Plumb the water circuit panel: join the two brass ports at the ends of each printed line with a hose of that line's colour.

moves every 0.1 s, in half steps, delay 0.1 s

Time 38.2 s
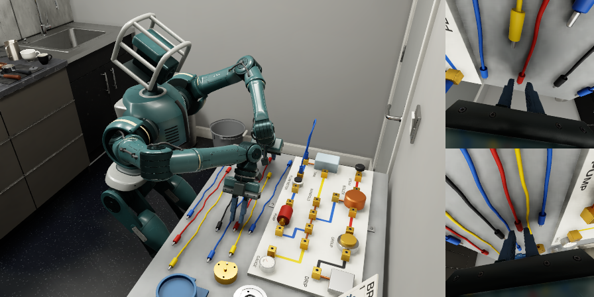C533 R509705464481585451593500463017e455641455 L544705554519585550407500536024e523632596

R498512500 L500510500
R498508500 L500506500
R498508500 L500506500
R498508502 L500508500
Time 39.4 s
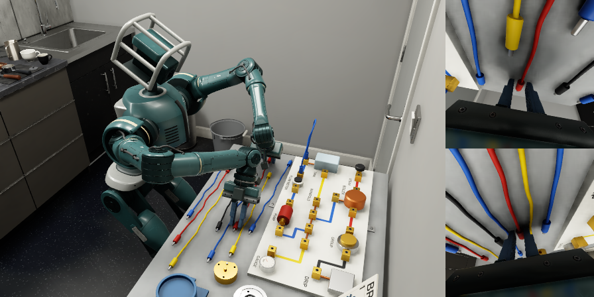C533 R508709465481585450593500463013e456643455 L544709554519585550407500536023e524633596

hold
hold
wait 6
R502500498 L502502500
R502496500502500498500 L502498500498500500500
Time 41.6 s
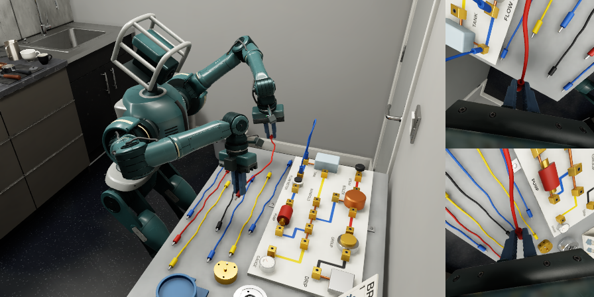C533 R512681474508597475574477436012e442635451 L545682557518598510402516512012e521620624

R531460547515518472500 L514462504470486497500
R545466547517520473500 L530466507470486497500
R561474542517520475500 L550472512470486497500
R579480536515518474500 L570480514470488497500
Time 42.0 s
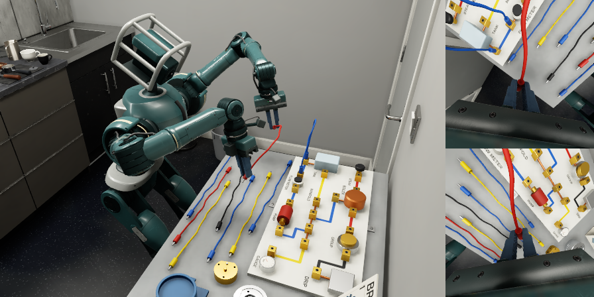C533 R521672486527595485556472422012e444633454 L549672558520597488402520495012e520621639

R591484531515516474500e541492523 L586486515472488497500e507524538
R599490527515516476500e547494527 L594490513474488497500
R603494521513516476500 L596492507474488497500
R605498519511514476500 L596498499476488497500
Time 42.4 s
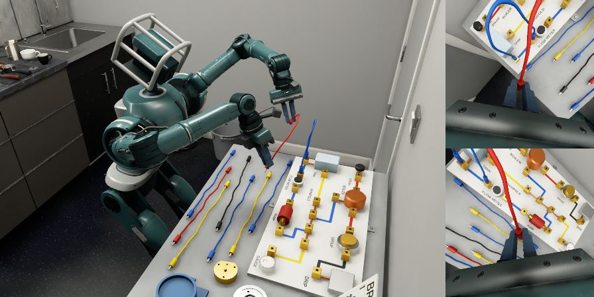C533 R540669492542590491541473413012e455632460 L568669561524592470404519482012e523627645

R606500517513514478500 L594500491476488497500
R604500515513514478500 L589500479476490497500
R606500513511514478500 L585500467476490495500
R606502511511514478500 L580502452478490495500
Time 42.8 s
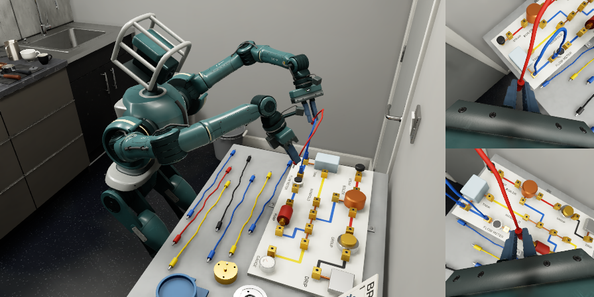C533 R560669496553584494528475407012e464634465 L586669559528586458405517472012e527632643

R606504509513514478500 L576504440478490497500
R604510507513516476500 L570510428476488497500
R600516507511516476500 L564516422476488497500
R596524505511514478500 L559524418476490497500
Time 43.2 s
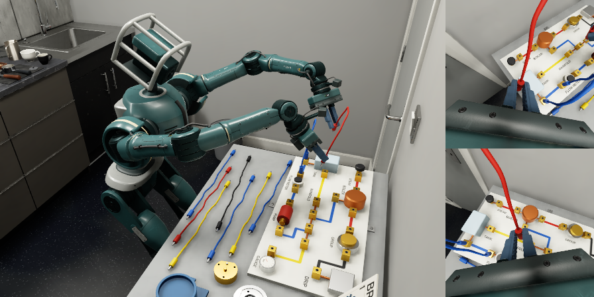C533 R585670498567574495512482402012e479641479 L604671546534576445409513461012e533641626

R590532501511514478500 L553530416476490495500
R582540499513516476500 L547540417474488495500
R572546498513516476500 L540544423474488497500
R558548496511514478500 L534548439476488497500
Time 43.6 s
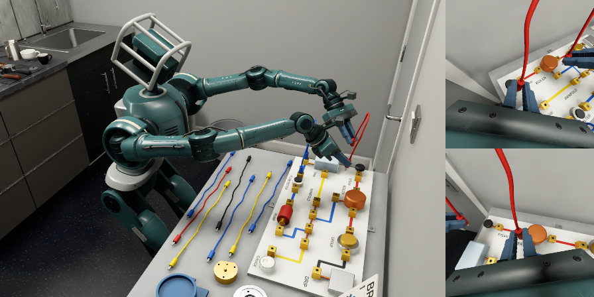C533 R602676499576565493501489401012e486649488 L614677531540566437412508453012e535649613

R542546495509514480500 L523546455478490497500
R524542497506510484500 L513538472482494497500
R512536500506506490500 L504532486488496498500
R504526498504504494500 L500524494494496500500
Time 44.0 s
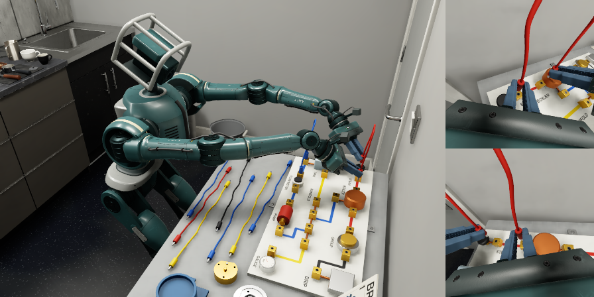C533 R611687498584553490490497401012e490658494 L620687521546554430416501446012e535660605

R500518500 L500518498498498500500
R498510500 L500510498
R500506498 L500506500
R500504498
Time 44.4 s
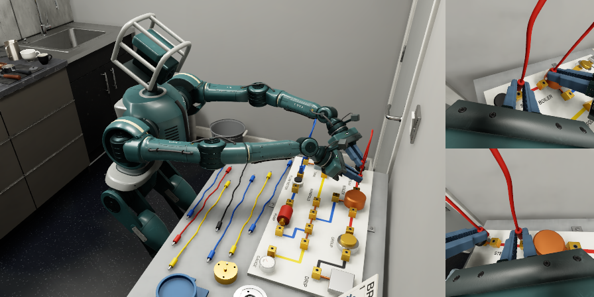C533 R612690498585552490489499401012e490660493 L620691520547553429417500445012e535662605

hold
hold
hold
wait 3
R500502500 L498502498
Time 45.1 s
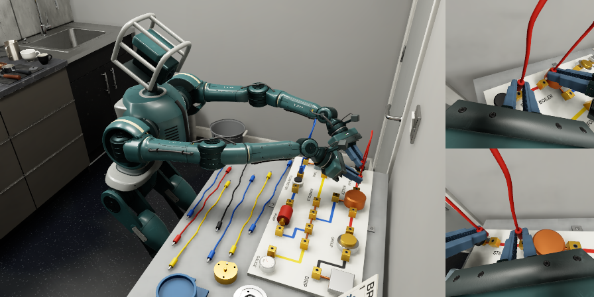C533 R612691498585552490489499401012e490660493 L620691520547553429417500445012e535662605

R498506500 L496506498
R496512502 L494510498
R496514502 L494514498
R498516500 L496514498
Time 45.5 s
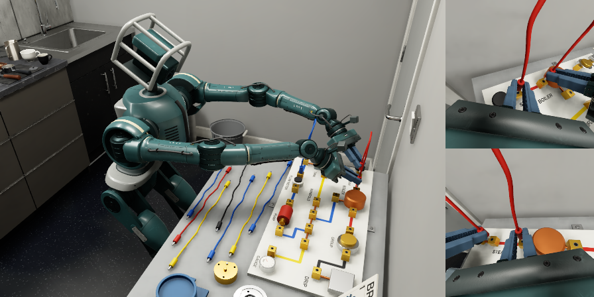C533 R611693499585552490489499401012e490660492 L619693520547553429417500445012e535662606

R498514498 L498514500
R498514500 L498514500
R500512502 L498512500
R500514502498500500500 L500512500
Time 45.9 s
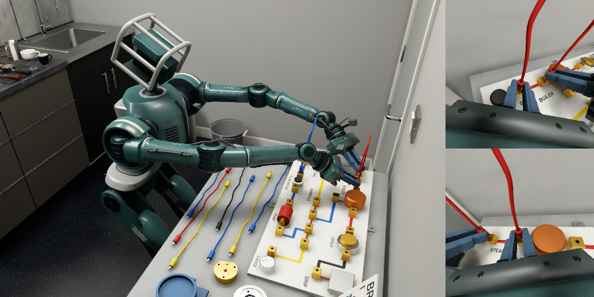C533 R611695498585551490489499401012e490661491 L619695520547552429417500445012e536663607

R500514500 L500514500
R500512500
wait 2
R500514500 L500516500
R500520498502502504500 L500520500504502504500
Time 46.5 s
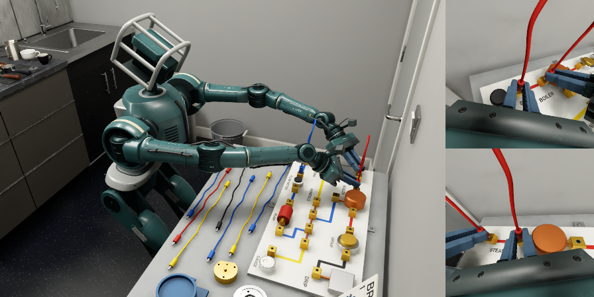C533 R611695498586550489489498401012e490662491 L619695520548552429417500445012e536664607

R502526498502502506500 L500528500504502506500
R502534498500500508500 L500538498506502506500
R502538496500500510500 L500546498508502506500
R502546496 L500550498510502508500
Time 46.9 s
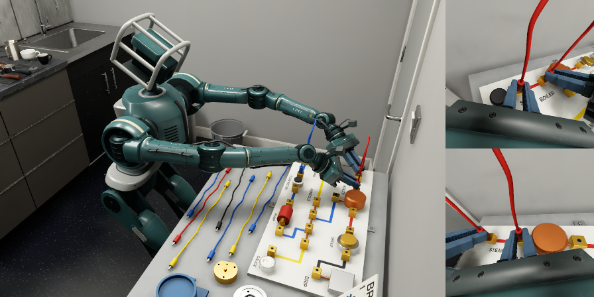C533 R611696498585551489488498401012e490663492 L619696520547552428416500445012e535665605

R504554494502502512500 L502560498510502510500
R504562494 L502566498512502510500
R504564494500502514500 L502570498512502510500
R504562494 L502574498514502510500
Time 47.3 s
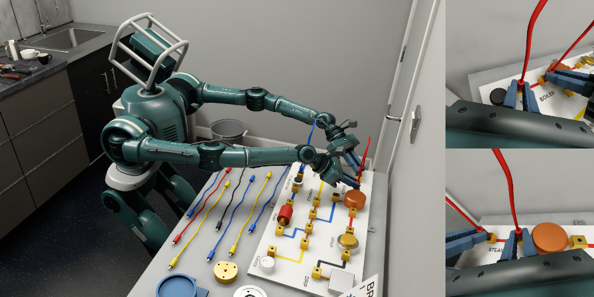C533 R611698498585552489488498401012e491664495 L619696520546552428416499445012e534667602

hold
hold
R504554494 L500560498
R504548494502502512500 L500554500510500508500
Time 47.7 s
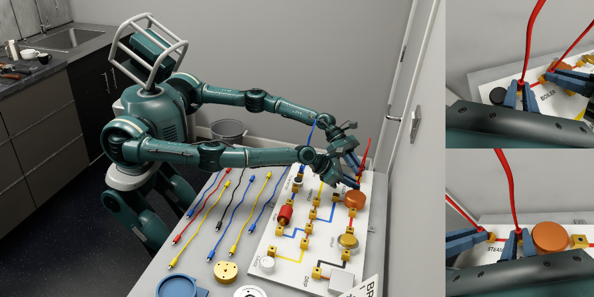C533 R611698498585551489488498401012e491665495 L619698519546553429416499446012e534667601

R502538496502502508500 L500542500508500506500
R500526496502500506500 L500530500506500504500
R500514498500500504500 L500516500504500502500
R500504498500500502500e494484494 L500504500502500500500
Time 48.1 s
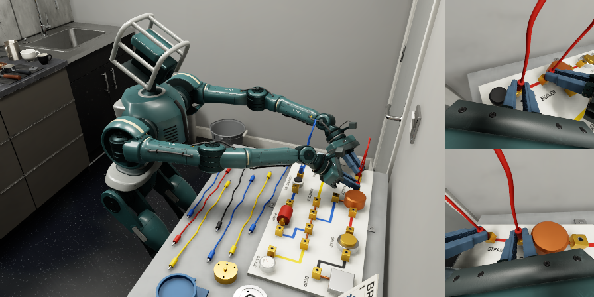C533 R611698498585551489488498401012e491664493 L619698519546553429416500445012e535666604

R498498500500500500500 L498498500500498500500
R498492500 L498492500
hold
hold
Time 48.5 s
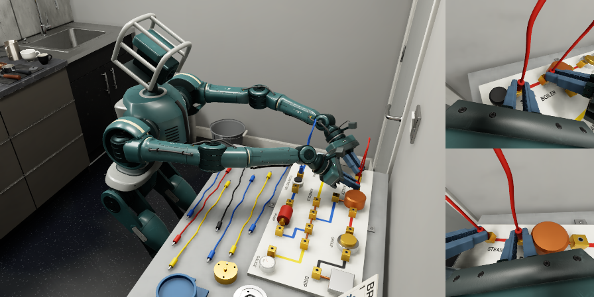C533 R611698498585552489489498401012e490661492 L619698519547553429417500444012e536665607

R498498500 L498498500
hold
hold
hold
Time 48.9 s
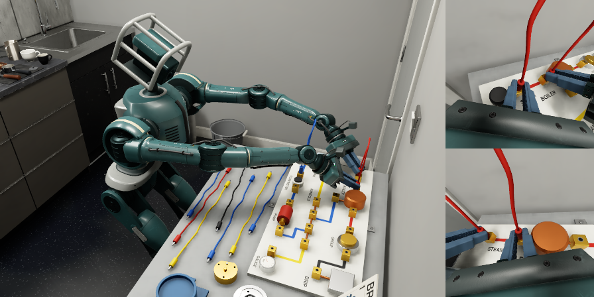C533 R611698498585551489488498401012e490661492 L619698519547553429417500444012e536665607

R498496500500500500510 L498494500500500500510
R498494500500500500508 L498492500498500498508
L498498502
L502508504502500502500
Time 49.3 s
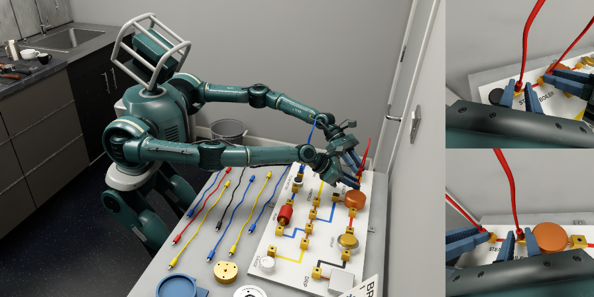C533 R611697498585551489488498401020e490661492 L619696519548552429417500444020e536664607

R494504502498498502500 L498504504504502502500
R488496502496496506500 L494496508506504502500
R480482501494492512500 L489484520512506500500
R470468503491490518500 L483470525518508501500
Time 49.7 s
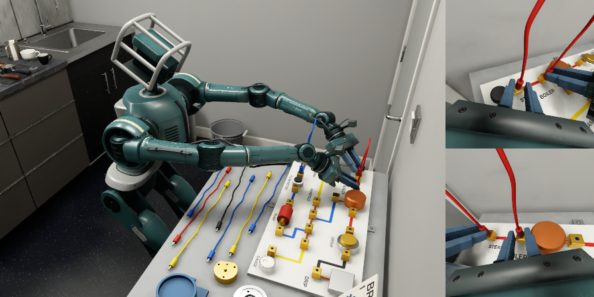C533 R609696499584554490491496401020e489660491 L618696521545555430416501446020e536664607

R464452503487486522500 L479452531524512503500
R460440505485482526500 L477440535530514503500
R452432502485482528500 L473430543530514501500
R444430502485482526500 L466430549530514503500
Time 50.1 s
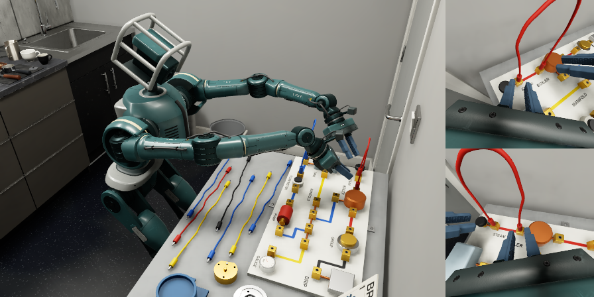C533 R601685499574566493503486401020e487652487 L614685528539568438411509455020e535654610

R432436500487482526500 L460436561530514503500
R420446497487484526500 L452448567528514503500
R410460497487484526500 L446462576526514503500
R402472497487484524500 L439472580526514503500
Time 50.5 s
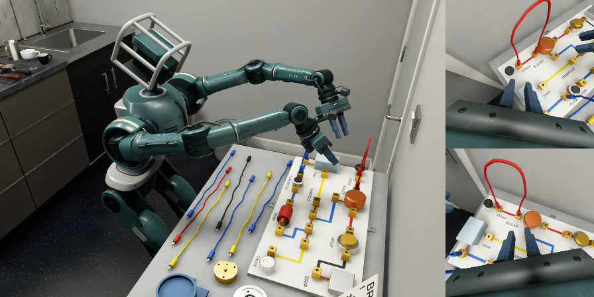C533 R583671499560580494521477405020e479639480 L603671543531582452407517468020e533640622

R396486495487486524500 L433484580526512503500
R392494495487486524500 L430494574526512503500
R390500495487486524500 L428500570526512503500e476470563
R392502493487486524500 L424502564526512503500
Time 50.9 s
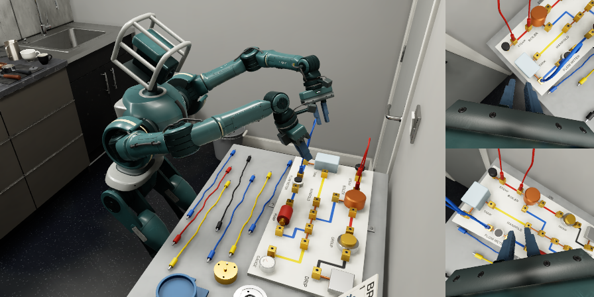C533 R563668498548587492534473410020e471634472 L590669558527589464404520479020e530634634

R392506491487488524500e447480466 L420502556524512503500
R392506493489488524500e447482468 L418504547524512503500
R390508493489486524500e449488468 L415506541524512503500
R390510491489486522500e449492470 L411508531524512503500
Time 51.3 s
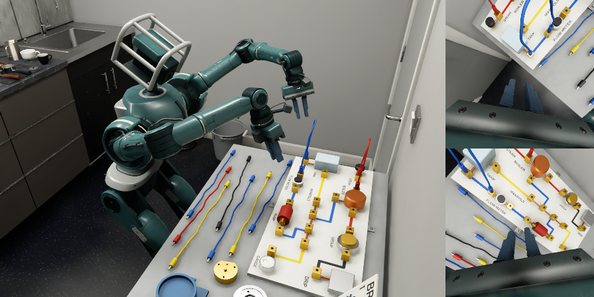C533 R537669497532594488549472417020e456629463 L570669571523595480403522493020e523628647

R392514491487488522500 L407512523524512503500
R394516491487488524500 L405516517524512503500
R394520489487486524500 L406518509524512503500e486476494
R394524489487486524500 L406522503526512503500e489472482
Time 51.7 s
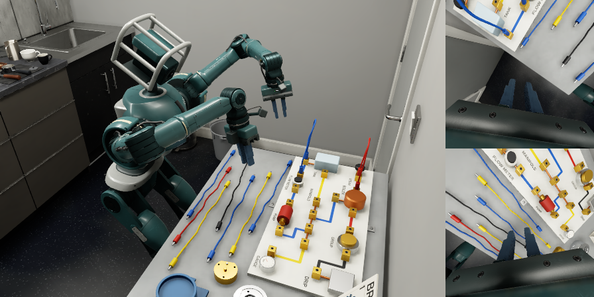C533 R514672495519596481562474426020e446629457 L550672575520598495402520505020e520624649

R394530487487486524500 L404528499528512503500e493474470
R398534487487486526500 L404532497528514503500e495476460
R402540485487486528500 L408538493528514505500e498476448
R410544483487484528500 L418542491528514505500
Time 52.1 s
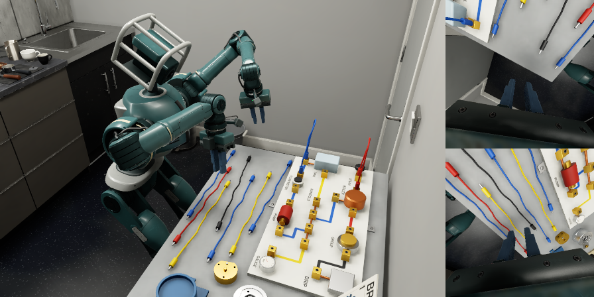C533 R494677492506596474573478435020e439630453 L532678574519597512403517517020e518620644

R427548480485484528500e484508492 L436548494530514503500
R443554478485482530500e494494502 L452552496532516503500
R461554479485482530500e508482512 L470556499532516503500
R477554479485484528500e524486515 L486556502530514503500
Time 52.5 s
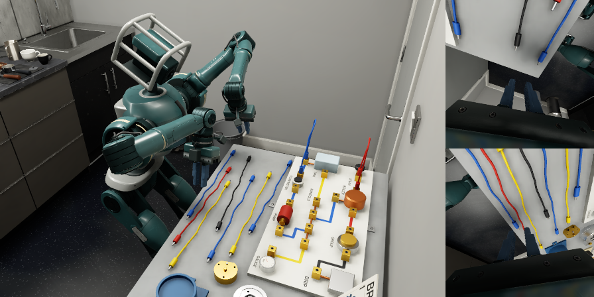C533 R478690487488592462585490449020e436630452 L518690573520592534406508533020e520617625

R489548484487486524500e534498511 L496550502524512503500
R494540490489488520500 L500540500520510503500
R498528494494490514500 L502528500514508502500
R500516498496494508500 L500518502508504500500
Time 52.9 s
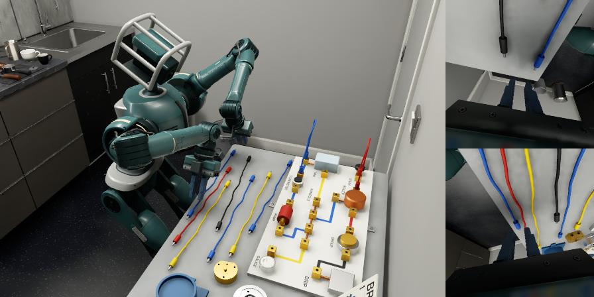C533 R477698485479586453590498457020e441630454 L518698573521586546408501540020e521620616

R500508500 L500508500504502500500
L500502500
hold
hold
hold
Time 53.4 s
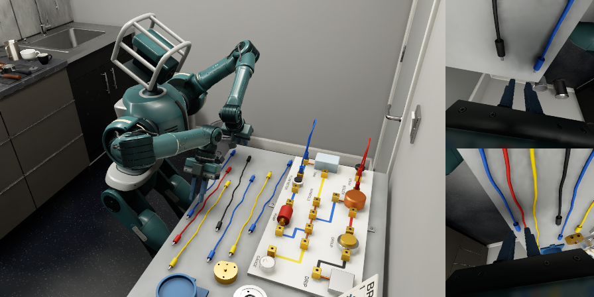C533 R477699484478585452591500458020e444631454 L518700573522585548409500542020e522621613

B500497500
B500491500
B500484501
B500477501
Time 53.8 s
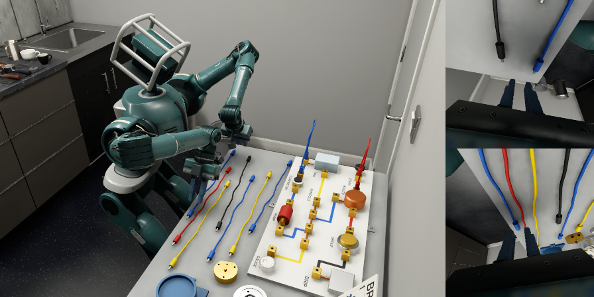C533 R476699481478585452591500458020e443631451 L517700570522585548409500542020e521621610

B500472501
B500469501
B500467501
B500466501
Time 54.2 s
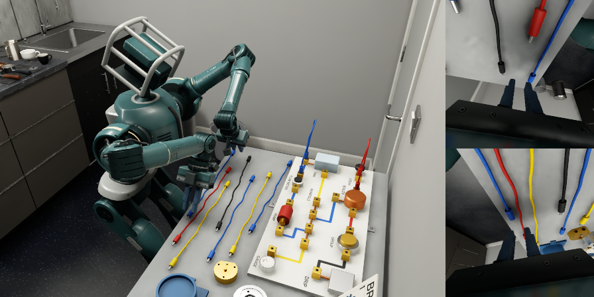C533 R471699469478585452591500459020e438631439 L512700558522585548409500541020e516621598

B500466501
B500468501
B500471500
B500475500
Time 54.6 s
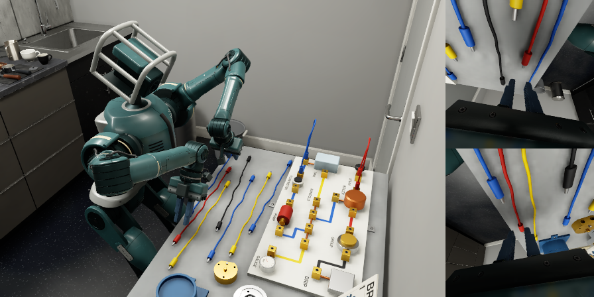C533 R466699458479585452591500459020e434631429 L507700547522585548409500541020e512621588

B500480501
B500486501
B500492500
hold
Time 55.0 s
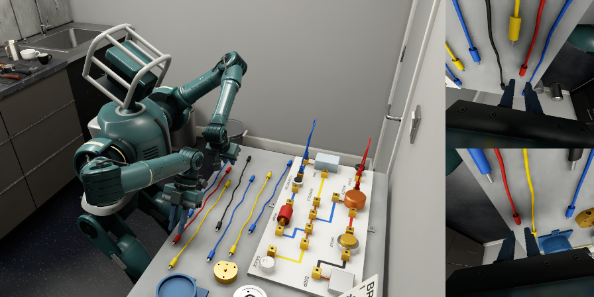C533 R464699450479585452591500459020e431631420 L504700539522585548409500541020e508621580

hold
hold
hold
hold
R502506502500500500504 L500508500500500500504
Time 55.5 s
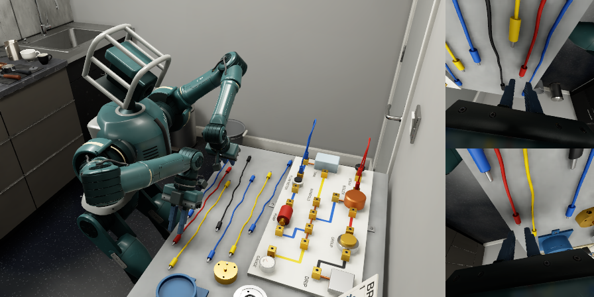C533 R464699450479585452591500459020e431631420 L504700539522585548409500541020e508621579

R502512506 L498516502
R504520508 L498522502
R504526508 L498526500
R502526504 L498526500
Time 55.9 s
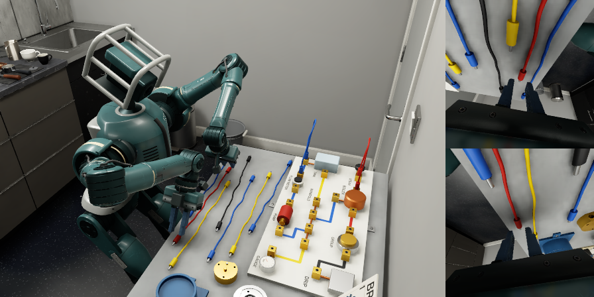C533 R464703452479585452591500459024e433632420 L504703539522585548409500541024e509623578

R500522502500500502500 L500520502
R500518502 L500516500
R500516500500500500500 L500516500
R500514500 L500512500
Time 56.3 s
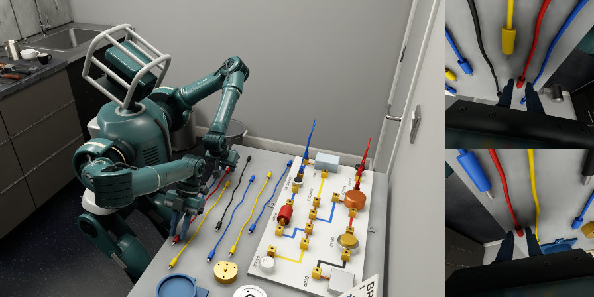C533 R464707452478585452591500459024e436634421 L504708539522585548409500541024e510625576

R500508500 L500508500
R500504500
hold
hold
R500502500500500500476 L500504500500500500476
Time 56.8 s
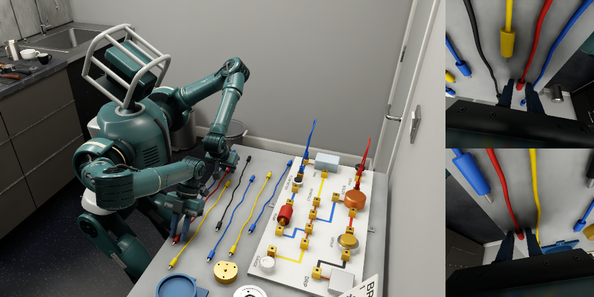C533 R464709452478585452591500459024e437635421 L504709540522585548409500541024e510626576

hold
R500502500
hold
hold
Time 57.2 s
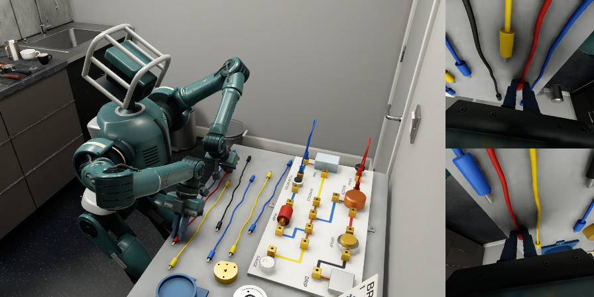C533 R464709452478585451591500459012e437635421 L504709540522585549409500541012e510626576

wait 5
R502500500502500498500 L502502500498500500500
R502494500504502496500 L502498500496498500500
R502486500506504492500 L502488500490494498500
R500476502508508488500 L500476500484490495500
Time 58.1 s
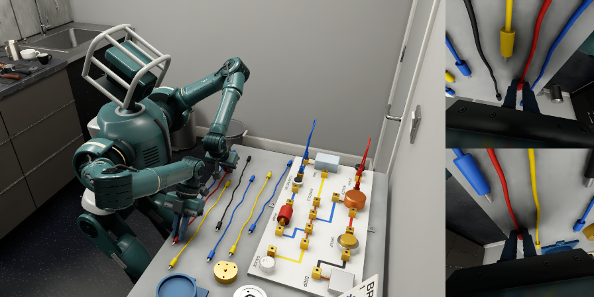C533 R464708452479586453591499458012e436635420 L504709540522585548408501540012e510626577

R500468504510510484500 L498466500478486493500
R504460504515512478500 L500458500474482491500
R510458506517514477500 L506456496472480491500
R518458507519514477500e450496488 L514456492470478491500e484478558
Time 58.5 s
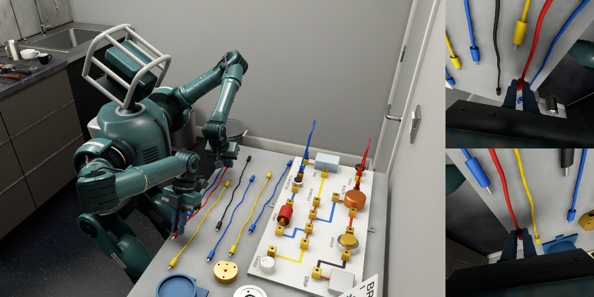C533 R465702453487591461587492452012e426634417 L504702539522591536405511530012e509621586

R534460505517514477500 L526460487470478491500e484484552
R552460502517514477500 L539460477470480491500e491492544
R568464498519514477500 L553464468470480491500e497500534
R582468497519514475500 L565466462470480491500e501504524
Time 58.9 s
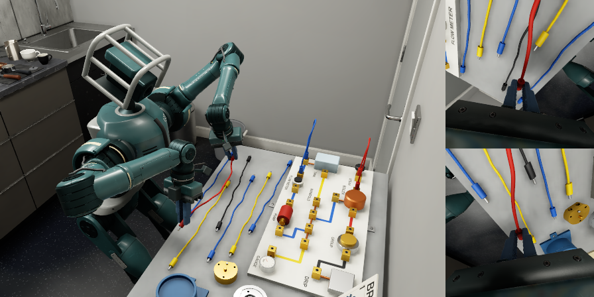C533 R474691454502597476578484440012e418633415 L511691536524596517403523508012e506618599

R592472497517514475500 L573472456470480491500e504508514
R598474497515514476500 L578474452472482491500e506510504
R602478497517512477500 L580478450472482491500e510512494
R604482497517512477500 L580482448472482491500e512512488
